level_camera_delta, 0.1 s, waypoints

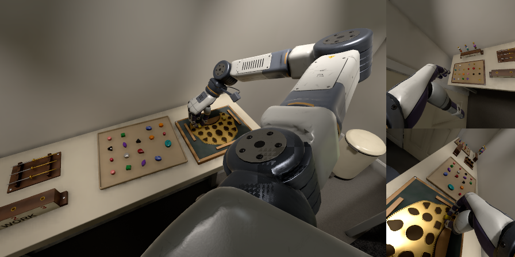R 23 525 531, 0 100 0, -93 0 -37, 3, tips 15 33 124, 16 58 125, 7 44 71, -10 40 64, -22 39 58. L -579 188 -38, 0 100 0, 86 0 -51, 96, tips 15 12 123, 21 -106 124, 4 -106 125, -13 -107 122, -28 -104 102. Head -59 46. Camera 566, 0 72 70, 100 0 0

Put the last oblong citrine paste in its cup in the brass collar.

R501503500500500500498t500502499i500499500m500500501r500500501l500500500 L500500501 E501500
